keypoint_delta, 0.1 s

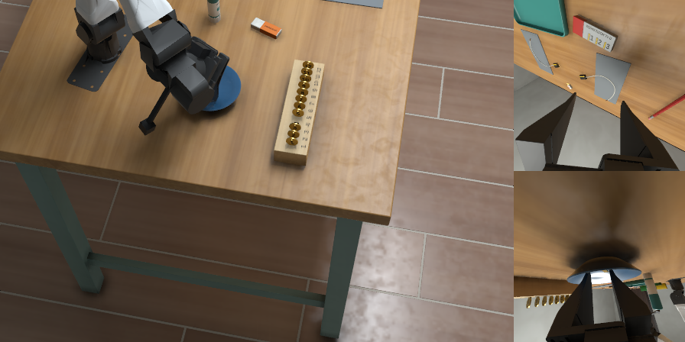R -116 1271 925, 45 76 48, -76 4 65, 31. L 172 1179 1537, 26 84 -48, 30 40 87, 75. Camera 1292, -1 86 51, 100 2 0

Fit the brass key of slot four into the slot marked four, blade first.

R500501500497499504504498498
